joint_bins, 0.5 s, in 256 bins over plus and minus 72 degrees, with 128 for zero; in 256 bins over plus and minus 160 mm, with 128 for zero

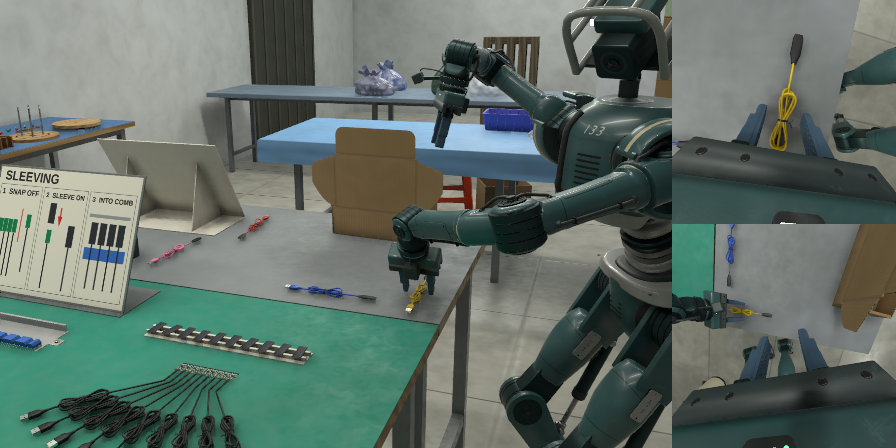R joints 138 59 -106 123 -68 93 64, 371 -230 1128, 23 -1 -97, -3 -100 0, 40. L joints 78 15 -98 79 -77 59 -57, 446 -57 824, -18 -43 -88, -91 41 -1, 48. Torso joints 372. Base. Camera 724 1349 1436, -6 -95 -31, -100 7 -2

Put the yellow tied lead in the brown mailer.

128 128 128 128 128 128 128 92 128 127 125 128 128 126 128 18 127 128 128 128
